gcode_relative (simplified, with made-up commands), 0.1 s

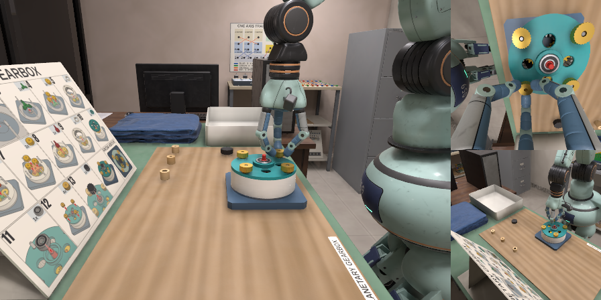R 284 109 92, -1 0 -100, 93 -36 0, 18, tips 0 -17 145, 15 9 145, -14 9 146. Base. Camera 286 726 288, 18 -93 -31, -98 -19 1

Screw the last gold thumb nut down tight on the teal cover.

G91 G1 X0.0 Y0.0 Z0.0 A0.0 B0.0 C-12.7 S3.2
